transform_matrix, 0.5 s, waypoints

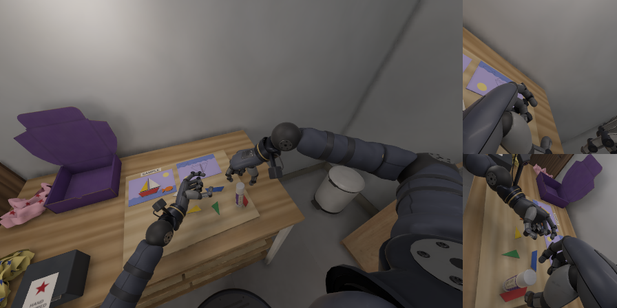R 440 -164 167, 0 -1 -100, 50 87 0, 35, tips 15 13 125, 15 81 125, 7 44 74, -10 41 66, -22 39 60. L 501 -64 129, 17 -98 -6, -98 -18 5, 36, tips 15 -12 112, 15 -82 112, 6 -43 74, -10 -40 66, -21 -39 60. Base. Camera 128 -26 633, 67 -22 -71, -32 -95 0
right matrix: -0.865 0.501 0.002 0.440 0.501 0.865 -0.005 -0.164 -0.004 -0.003 -1.000 0.167; gripper: 0.035; thumb: 0.015 0.013 0.125; index: 0.015 0.081 0.125; middle: 0.007 0.044 0.074; ring: -0.010 0.041 0.066; little: -0.022 0.039 0.060
left matrix: 0.057 -0.983 0.174 0.501 -0.051 -0.177 -0.983 -0.064 0.997 0.047 -0.060 0.129; gripper: 0.036; thumb: 0.015 -0.012 0.112; index: 0.015 -0.082 0.112; middle: 0.006 -0.043 0.074; ring: -0.010 -0.040 0.066; little: -0.021 -0.039 0.060
base: 0.000 0.000 0.000

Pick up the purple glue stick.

right matrix: -0.863 0.506 -0.004 0.440 0.506 0.863 0.000 -0.164 0.003 -0.002 -1.000 0.167; index: 0.014 0.081 0.125; little: -0.021 0.039 0.059
left matrix: 0.056 -0.983 0.174 0.501 -0.055 -0.177 -0.983 -0.064 0.997 0.046 -0.064 0.130; gripper: 0.054; thumb: 0.018 0.001 0.122; index: 0.017 -0.097 0.124; middle: 0.005 -0.055 0.106; ring: -0.011 -0.044 0.091; little: -0.021 -0.038 0.074
